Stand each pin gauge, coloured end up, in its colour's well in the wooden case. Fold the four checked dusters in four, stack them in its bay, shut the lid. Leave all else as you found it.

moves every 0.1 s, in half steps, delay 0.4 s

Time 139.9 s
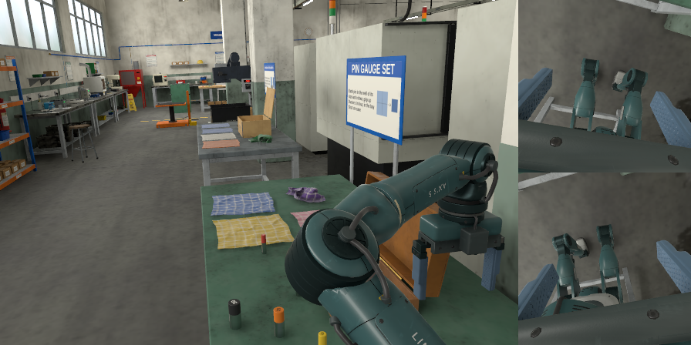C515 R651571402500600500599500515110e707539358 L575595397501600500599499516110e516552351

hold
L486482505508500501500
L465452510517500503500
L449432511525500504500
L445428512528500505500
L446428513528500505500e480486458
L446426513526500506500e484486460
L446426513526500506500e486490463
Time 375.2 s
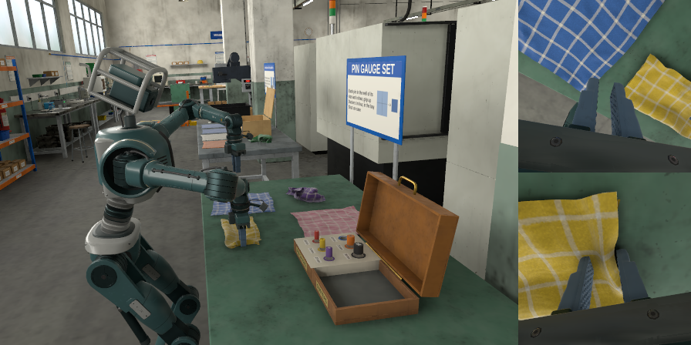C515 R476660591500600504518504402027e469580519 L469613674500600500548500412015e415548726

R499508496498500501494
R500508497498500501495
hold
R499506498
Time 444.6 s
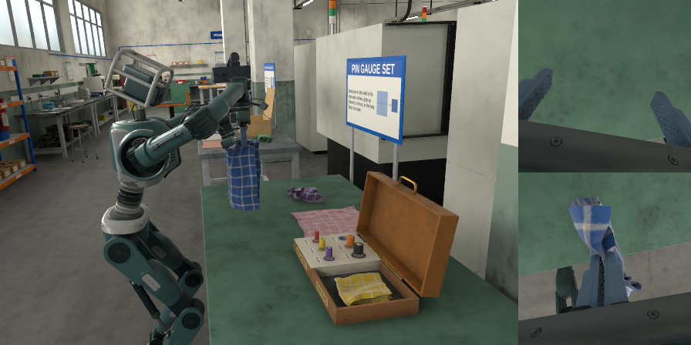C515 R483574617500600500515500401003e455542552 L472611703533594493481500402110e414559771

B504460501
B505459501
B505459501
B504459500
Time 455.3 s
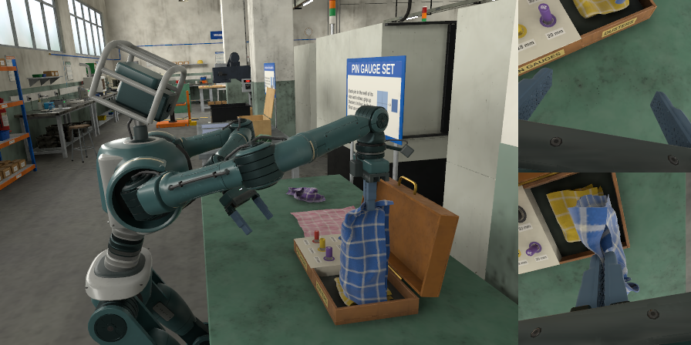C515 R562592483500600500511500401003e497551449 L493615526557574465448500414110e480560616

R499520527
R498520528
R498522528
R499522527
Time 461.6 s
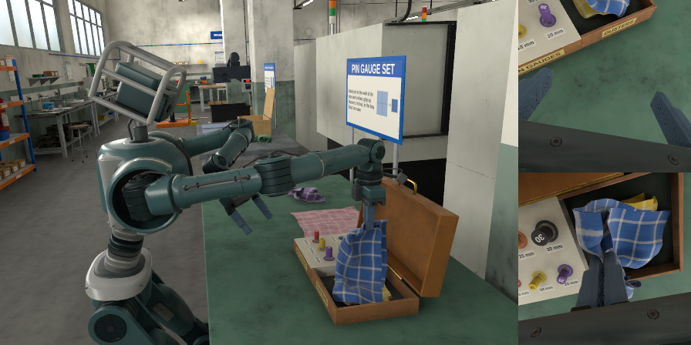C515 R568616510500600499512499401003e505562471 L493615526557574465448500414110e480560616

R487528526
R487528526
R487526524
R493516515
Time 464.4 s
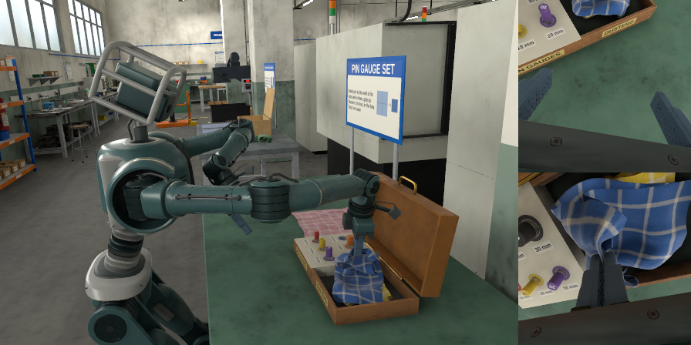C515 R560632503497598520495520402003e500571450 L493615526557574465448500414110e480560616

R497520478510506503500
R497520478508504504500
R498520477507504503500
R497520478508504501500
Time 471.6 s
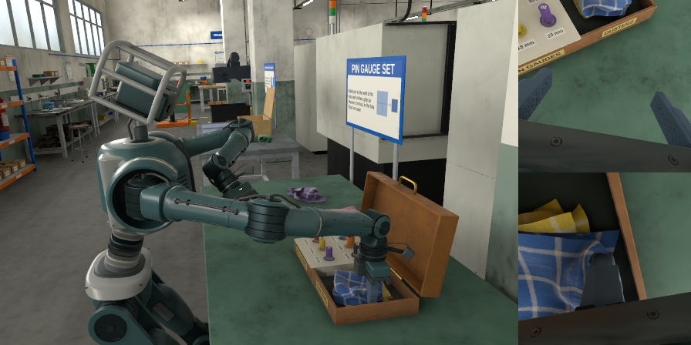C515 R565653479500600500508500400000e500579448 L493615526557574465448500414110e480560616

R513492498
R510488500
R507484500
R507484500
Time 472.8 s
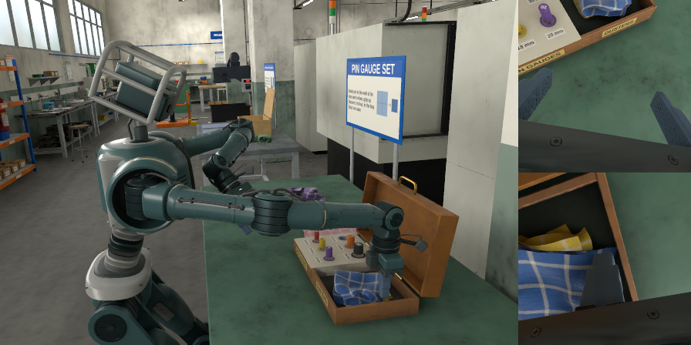C515 R571648478500600500508500400000e502578454 L493615526557574465448500414110e480560616

R483466531500506500540
R479456539500506500540
R478460538500506500537
R479460537500506500500
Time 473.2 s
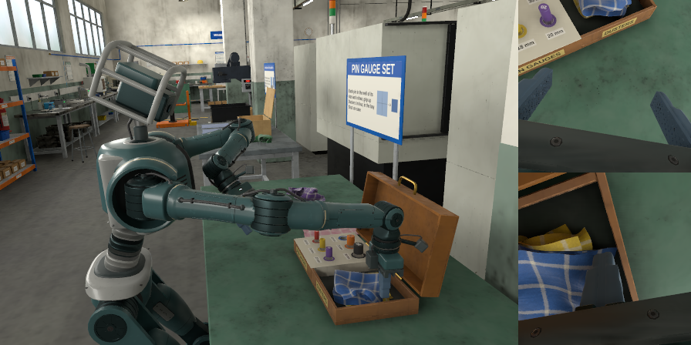C515 R571647479500600500507500400004e502577453 L493615526557574465448500414110e480560616

R479460537501508502500e497470500
R479458539501508502500
R479462537500506500500
R486476522
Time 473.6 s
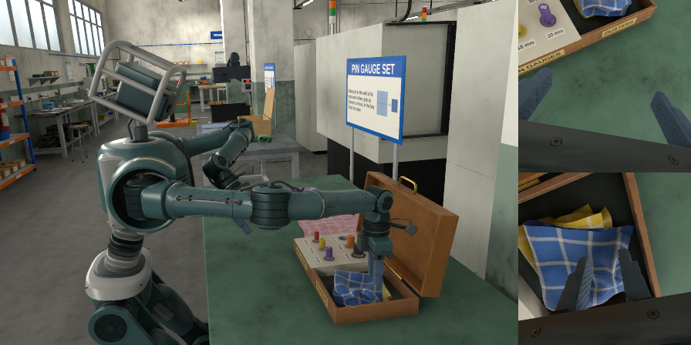C515 R566638487501600500503500400040e501572452 L493615526557574465448500414110e480560616

hold
hold
hold
hold
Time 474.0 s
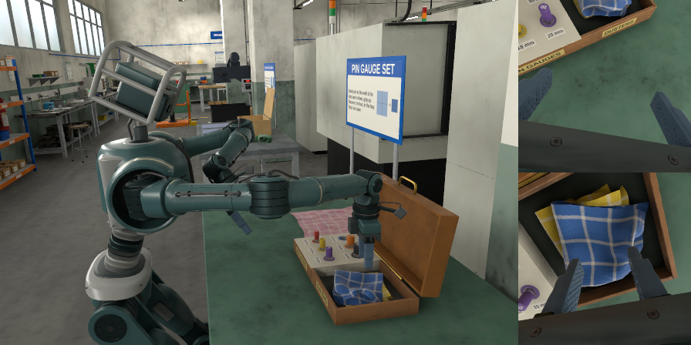C515 R563631494501600500498500400050e501567452 L493615526557574465448500414110e480560616

hold
R501504504500516500516
R501508509501530502500
R500510510501536502500
R500510510500536500500
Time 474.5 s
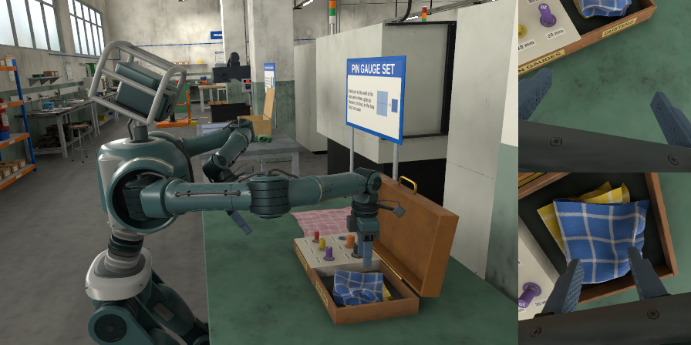C515 R563631494500600500497500400050e501567452 L493615526557574465448500414110e480560616

R500510510500536500500
R500510510500534500500
R500510510500534500500
R500510510500536500500
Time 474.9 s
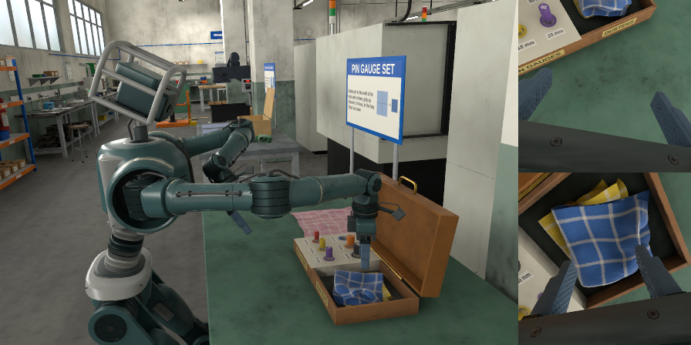C515 R563632496500600500475500403066e502568453 L493615526557574465448500414110e480560616

R501510509500536500500
R501510509500534500500
R500510510500534503500
R500508510500536503500
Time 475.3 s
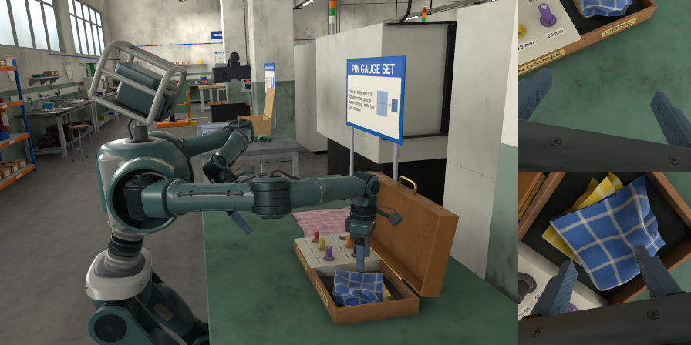C515 R563635498500600500450500413066e502569455 L493615526557574465448500414110e480560616

R500508510500536500500
R500510510500534500500
R499510508500534500500
R500510510500536500500
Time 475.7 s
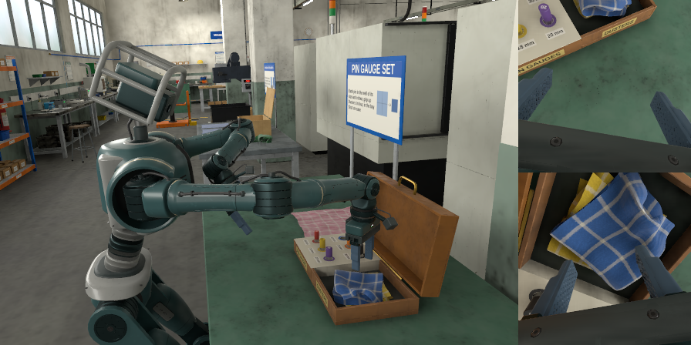C515 R563637500499600500430499429066e503570457 L493615526557574465448500414110e480560616

R500510510500536500500
R500510510500534500500
R500510510500534500500
R500510510500536500500
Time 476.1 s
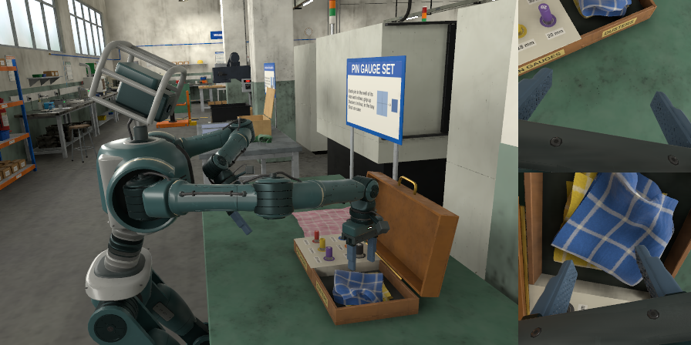C515 R563639502500600500412500452066e503571459 L493615526557574465448500414110e480560616

R500508510500536500500
R501508509500534500500
R501510509500534500500
R500510510500536500500
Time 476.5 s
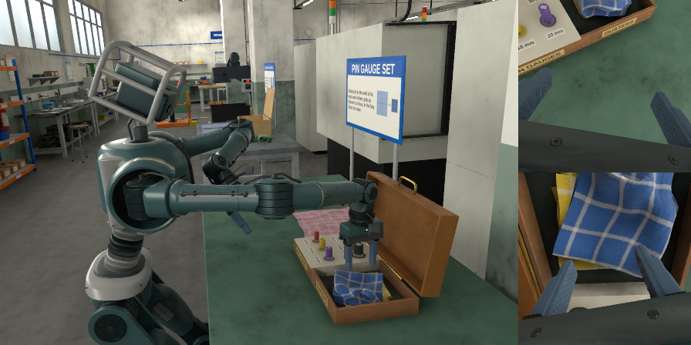C515 R563641504500600500404500473066e504572460 L493615526557574465448500414110e480560616

R500510510500536500500
R500508510500532500500
R499506506501520502500
hold
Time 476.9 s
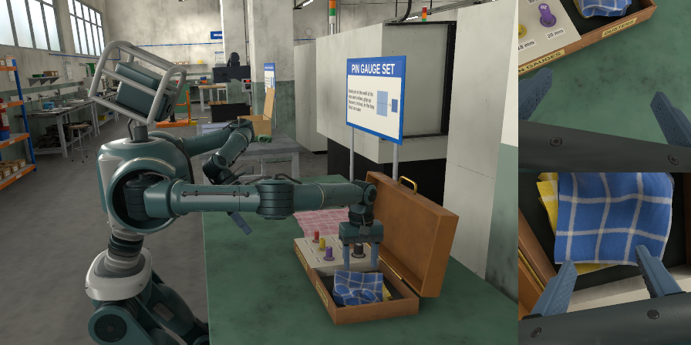C515 R563643506500600500400500503066e504573462 L493615526557574465448500414110e480560616

hold
hold
R500502500
R500506500
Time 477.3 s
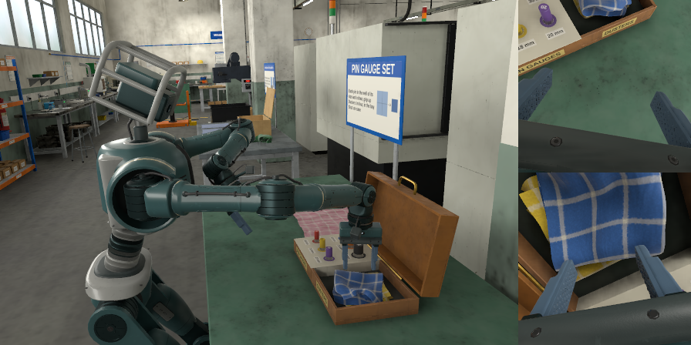C515 R563644507499600500401499515066e504573463 L493615526557574465448500414110e480560616

R500510500e501500502
R500512500499500498500e501500502
R500512500e501500502
R500514500
R501510502
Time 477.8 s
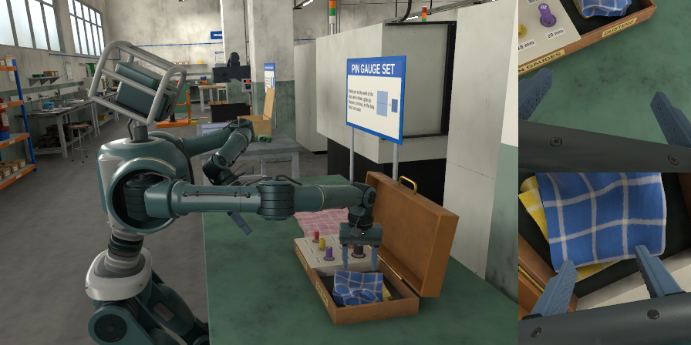C515 R563645507499600500401499515066e504574464 L493615526557574465448500414110e480560616

R500512500
R500512500
R500512500
R500512500
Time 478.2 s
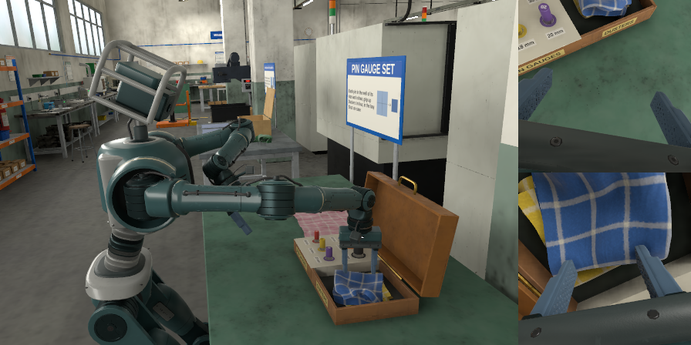C515 R563647507500600500401500515066e505574464 L493615526557574465448500414110e480560616

R500512500
R500512500
R500512500
R500512500
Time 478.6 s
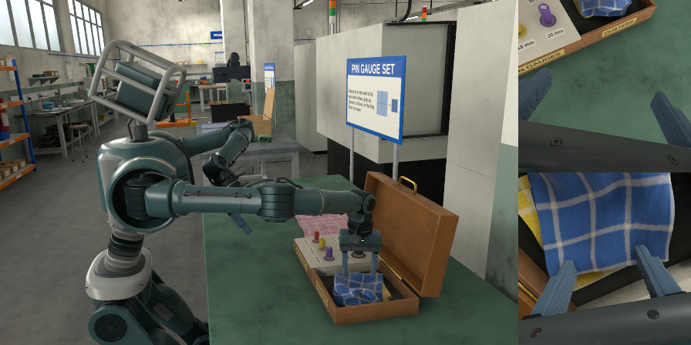C515 R563650507500600500401500515066e505576465 L493615526557574465448500414110e480560616

R500514500
R500516500
R500500500500500500500
hold
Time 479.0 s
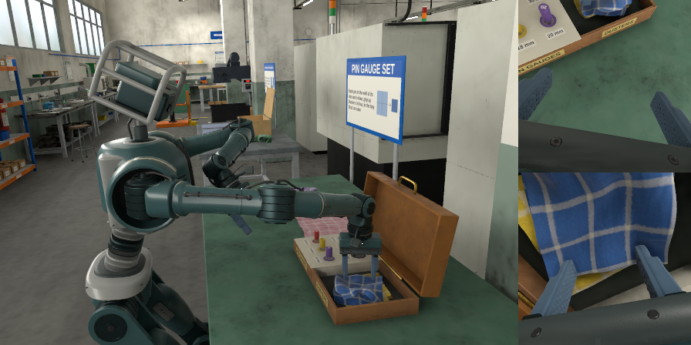C515 R563652507500600500401500515066e505577465 L493615526557574465448500414110e480560616

hold
hold
hold
hold
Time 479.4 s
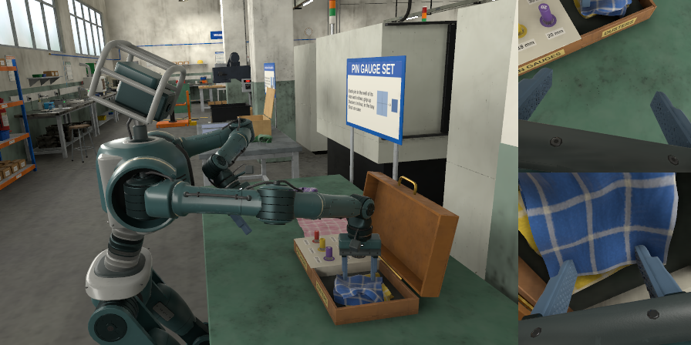C515 R563652508501600500401501515066e505577465 L493615526557574465448500414110e480560616

R496480498500498500500 L509498513502488506460
R494456499500496500500 L516496526504476512460
R494442499 L518494533506472515460
R494444502500496503500 L517494535508472514460
R496444501 L517492535508472514460
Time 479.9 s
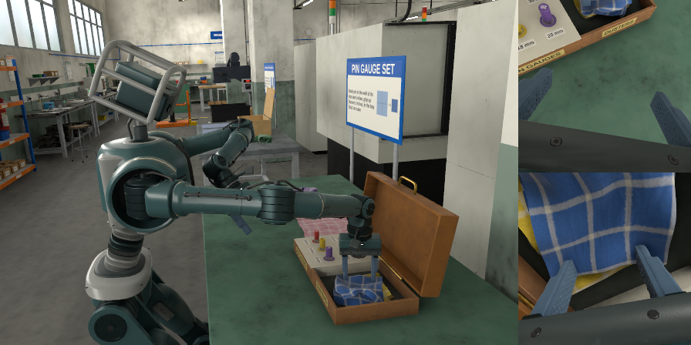C515 R563652508501600500401501515066e505576464 L493615526557575466449500414110e480559616

R496448501500496500500 L516494530505474514460
R496466498500498500500 L511496519503482508465
hold
R500500500
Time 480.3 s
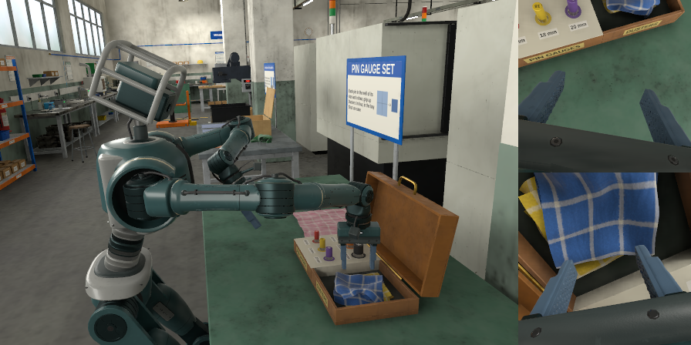C515 R561641508500600500401500512066e504570462 L497614533554582481467500406076e480557617

hold
hold
hold
R500502500
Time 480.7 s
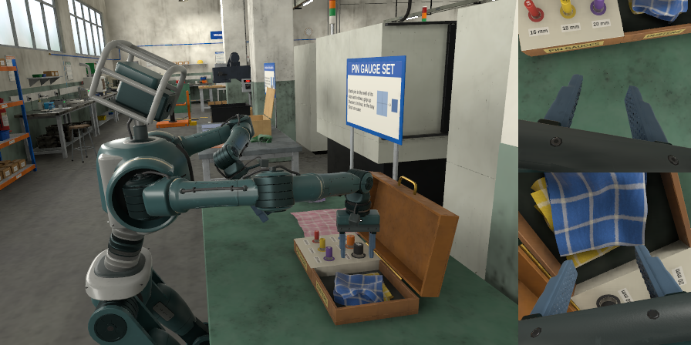C515 R561635507500600500401500511066e504568461 L499613536552585488477500403040e480556617

hold
hold
hold
R495494503500498500471 L510502518499488508500
R493488507500496500500 L518504536496476515500
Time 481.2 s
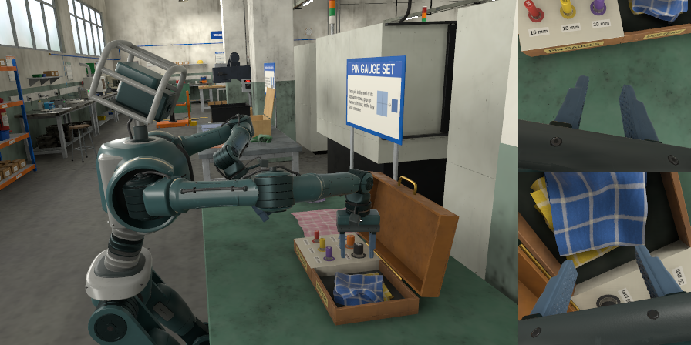C515 R561635507500600500401500511066e504568461 L499613536552585488477500403036e480556616

R491484509500496500500 L522504546494470516500
R491486509500496500500 L521504544494472516500
R490484507500496500500 L521504541495472518500
R491484509500496500500 L521504541495470518500
R493484507500496500500 L520502542494470516500
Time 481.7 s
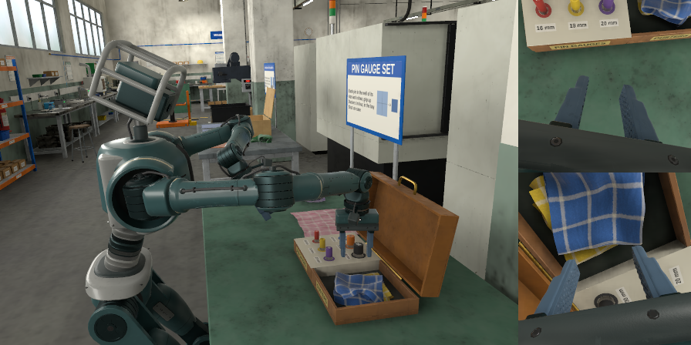C515 R560633508500600500400500509051e504567461 L502613541547588492488497401036e478558621

R491486509500496500500 L520502542494470516500
R491486509500496500500 L520504542494472516500
R491486509500496500500 L521504541497472517500
R491486509500496500500 L521502541497470517500
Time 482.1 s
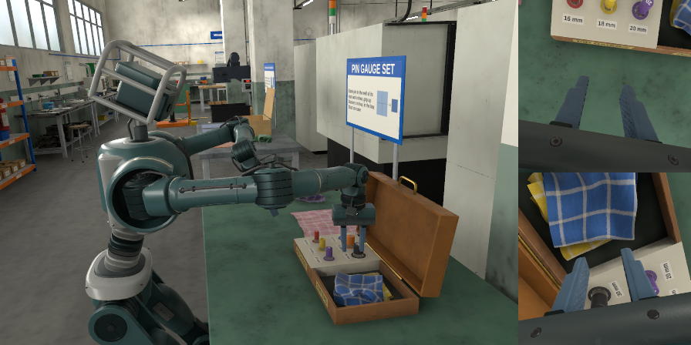C515 R558630510500600500400500506037e503565460 L507614551535594498513493401036e476559626

R490486507500496500500 L521502541494470516500
R492486506500496500500 L519502541494472516500
R493484507500496500500 L519502541495472518500
R491484509500496500500 L520502539495470518500
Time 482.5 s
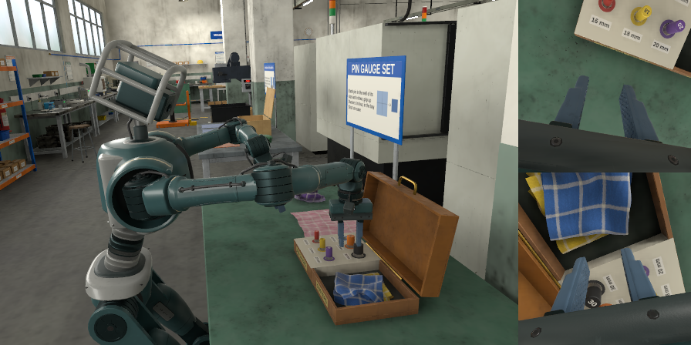C515 R556627512500600500400500503037e503563460 L511615558525597502532493405036e475561630

R491484509500496500500 L520502539496470515500
R491486509500496500500 L520502539496472515500
R491486509500494500500 L521502537496472515500
R491490509 L519504528497470510500
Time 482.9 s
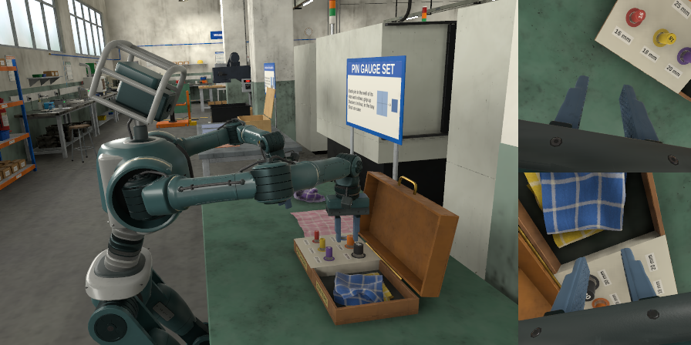C515 R555624514500600500400500500037e503562460 L515615567511599502552495415036e473563632

R492494510500496500500 L520504515500468503500
R492498510500494500500 L519504509500466500500
R492498510500494500500 L519502506500466500500
R492496510500494500500 L519502509500466500500
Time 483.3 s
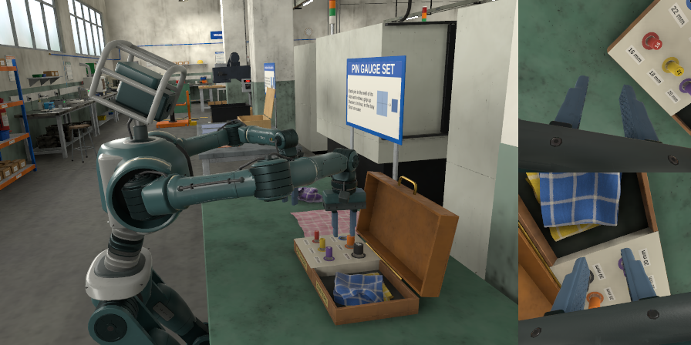C515 R553621515500600500400500496037e503560460 L520616575500600500569500428036e473564633

R492496510500494500500 L520502508502468499500
R492498510 L520504508502468499500
R492498510500496500500 L520504508500466500500
R494496509500494500500 L519502509499466498500
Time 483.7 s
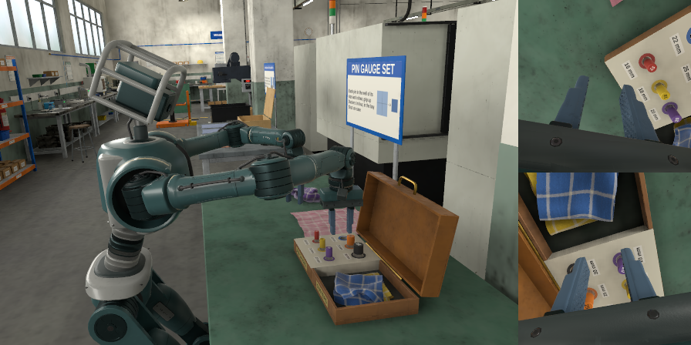C515 R551620518500600500400500493037e503560461 L524616577499600500585501447036e474565632

R494496509500494500500 L519502509500466497500
R492496510500494500500 L519502509502466499500e503494493
R492498510500494500500 L520504508500468500500e506492488
R492498510500494500500 L520502508500468500500
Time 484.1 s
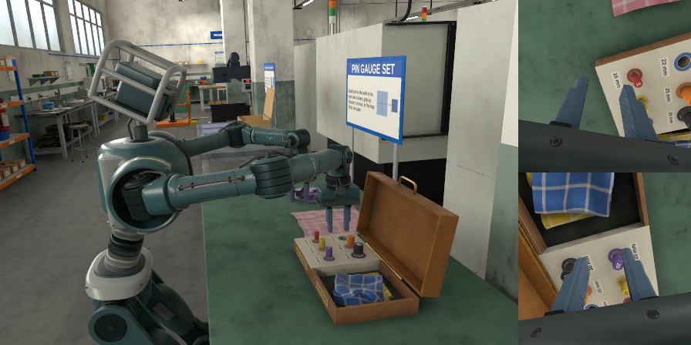C515 R550619520500600500401500488037e503560462 L529617579499600500596501472036e475565631

R492498510 L519502509500468500500
R494496512500496500500e500490507 L519502509500466500500
R492496510500494500500 L517504507500468500500
L511504505500480500500
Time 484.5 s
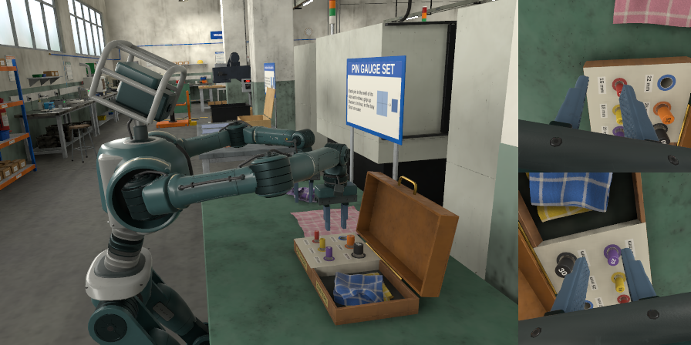C515 R548619522500600500401500485037e503559463 L532618580500600500600500493036e476564629

R498502501 L504502502
hold
hold
hold
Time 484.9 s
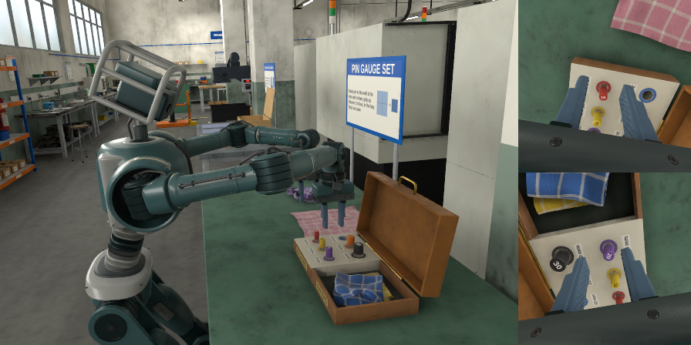C515 R547618524500600500402500481037e503558464 L536618582499600500598501518036e476564627

B500502500
B500506500
B500511499
B500515499
B500519499
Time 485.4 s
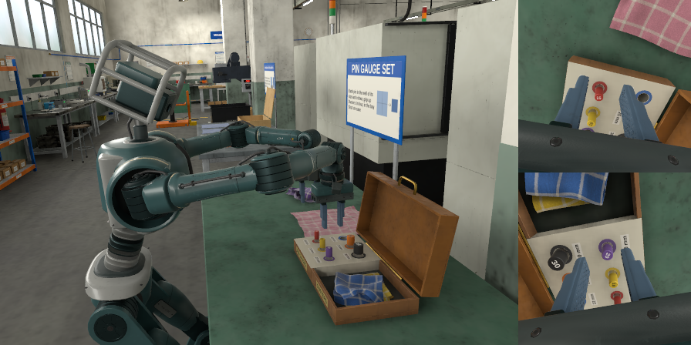C515 R547618524500600500402501481037e503558464 L536618582499600500598501518036e476564627

L500500500 B499522499
B499526499
B500529499
B500532498
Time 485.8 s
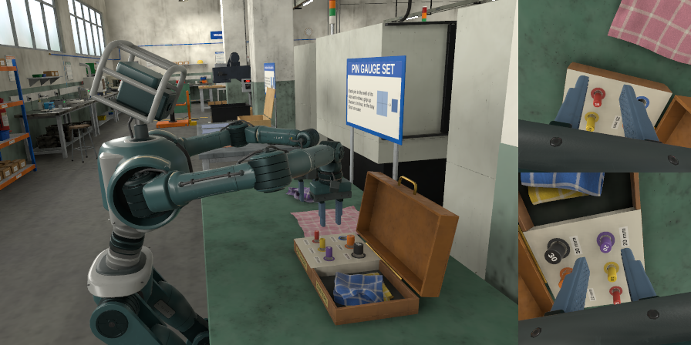C515 R546618530500600500402500481037e502558469 L536618588499600500598501518036e476564633

B500535498
B499537498
B499538498
B500538498
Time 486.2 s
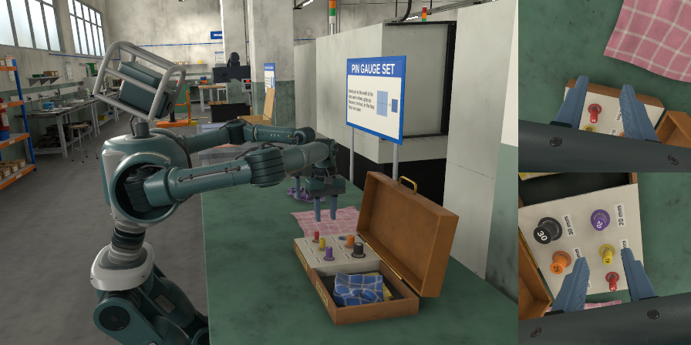C515 R544618541500600500402500482037e499558481 L534618599499600500599501517036e474564644

B500538498
B500539498
B499538498
B499537498
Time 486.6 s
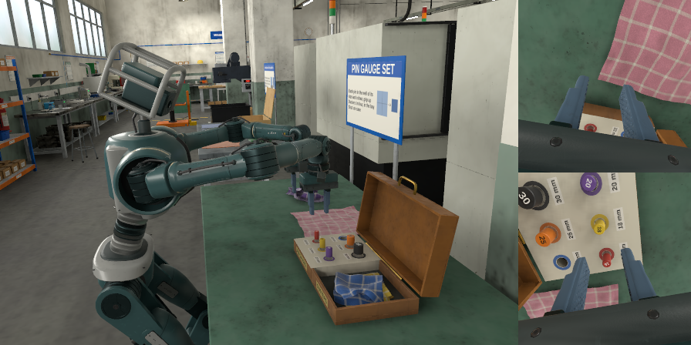C515 R541618556501600500402501482037e496558496 L531618614499600500599501517036e471564660

B500535498
B500534498
B500531498
B499528499
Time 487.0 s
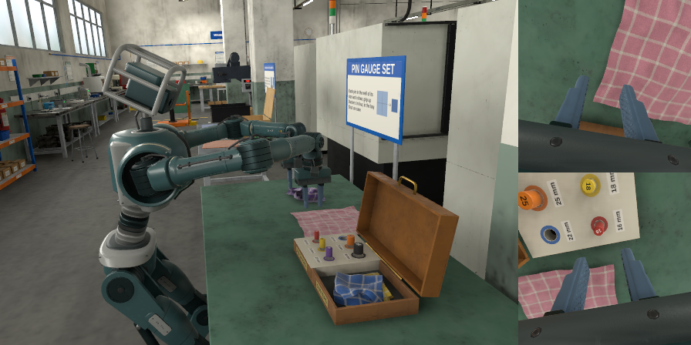C515 R537618573501600500401501483037e493558511 L528618631499600500599501516036e469564675

B499525499
B500521499
B500517499
R502500499 B500513499
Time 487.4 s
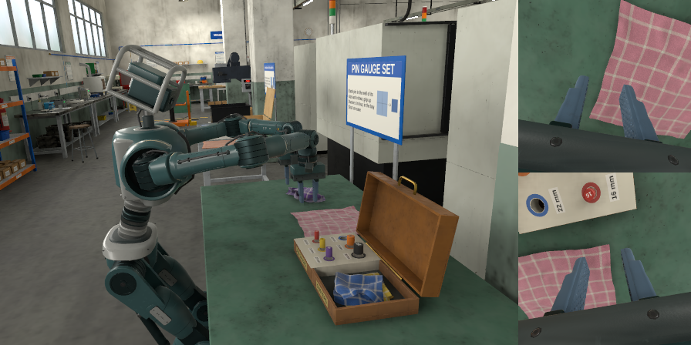C515 R535618584501600500401500483037e490558524 L526618642499600500599501515036e467564688

B500509499
B500505500
hold
hold
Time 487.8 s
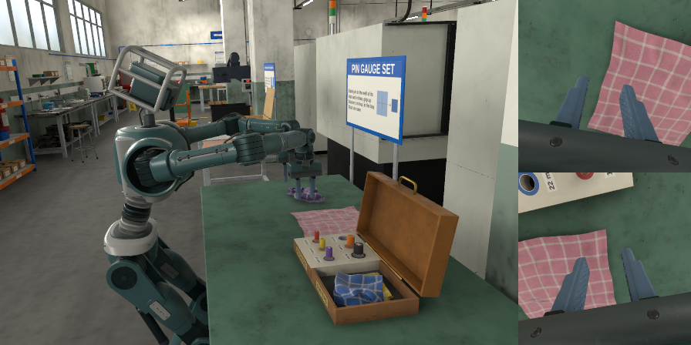C515 R534618591500600500401500484037e489558531 L525618649499600500599501515036e466564695

R501506502 L501506502
R504538509 L507538510
R508574519 L511574519
R510594525 L514594524
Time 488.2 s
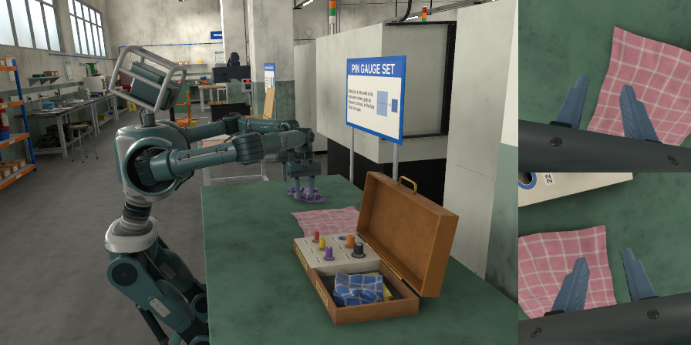C515 R534618592501600500401500484037e488558533 L525618650499600500599501515036e466564697

R511594526 L516594523
R510594525 L516592523500500497500
R510590522 L513588522
R506568515501500502500 L508568514
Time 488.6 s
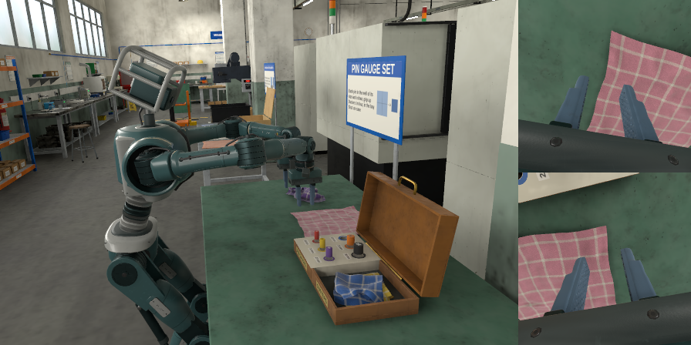C515 R536631595500600500401500484037e490565537 L527631653499600500599501515036e467571697

R502544506 L503544505
R500532500 L502530499
R500532500 L500530500
R500534500 L500532500
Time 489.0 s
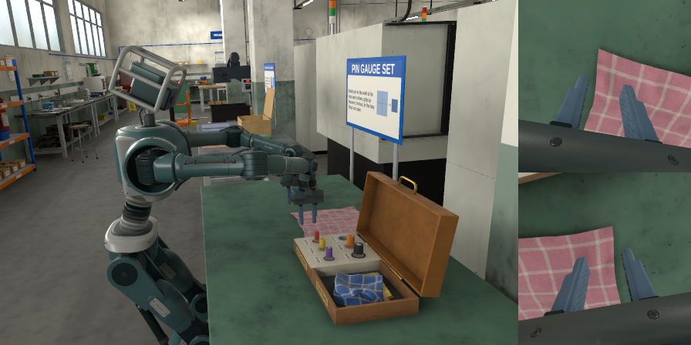C515 R537649599500600500401500484037e492575544 L530649657500600500599500515036e467580696

R500530500 L500530500
R500518500 L500518500
hold
hold
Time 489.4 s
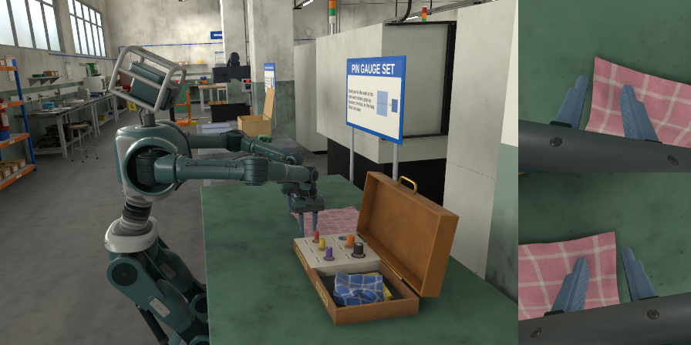C515 R537656599499600500401499483037e491579545 L530656657500600500599500515036e467583695

hold
hold
hold
hold
hold
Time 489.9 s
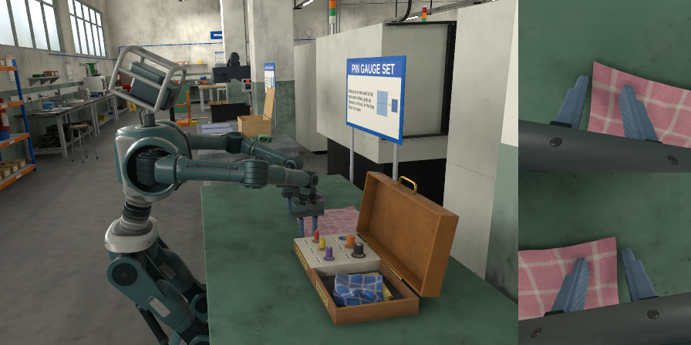C515 R537658599500600500401500483037e491580545 L530658657500600500599500515036e467584694

L500502500
R500502500 L500504500
R500506500 L500506500
R500508500 L500508500
R500508500 L500508500
R501506502 L500506500
R500508500 L498508501
R500508500
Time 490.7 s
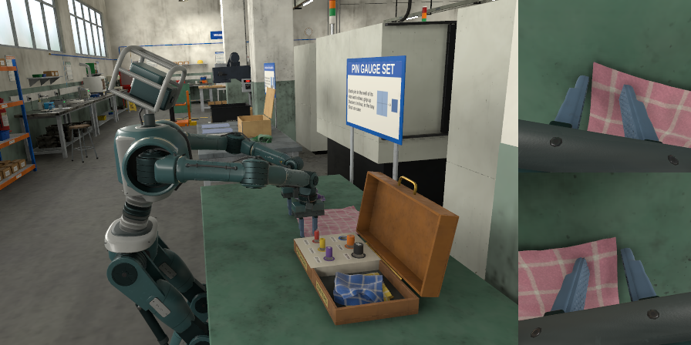C515 R537659599500600500401500483037e491581546 L530659657500600500599500515036e467585694

hold
hold
R500508500500500500464 L500508500501500502464
hold
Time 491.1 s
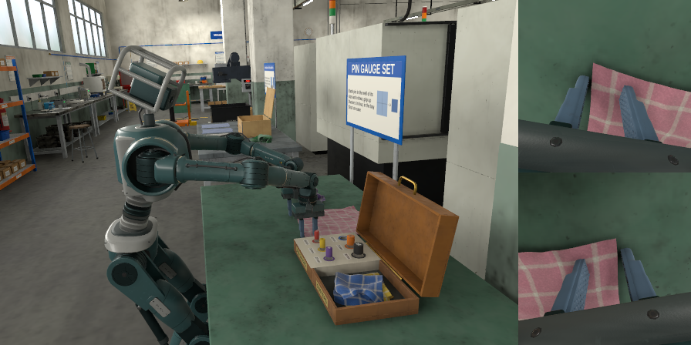C515 R537660599500600500401500483037e491581546 L530659657501600500599499515036e467585694

L497506500
hold
L498508501
hold
hold
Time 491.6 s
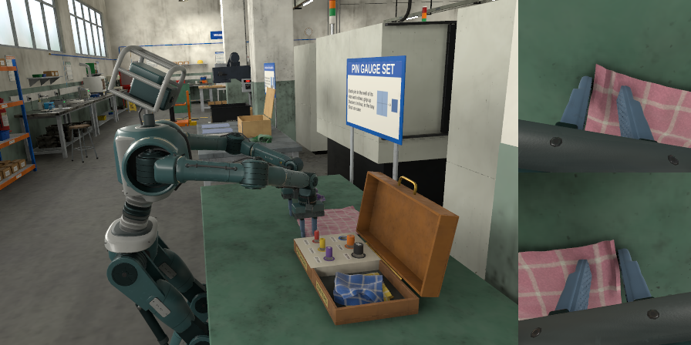C515 R538660600501600500401501483022e491581546 L530659657501600500599499515022e467585694

hold
hold
hold
R496502498500502503500 L497500502
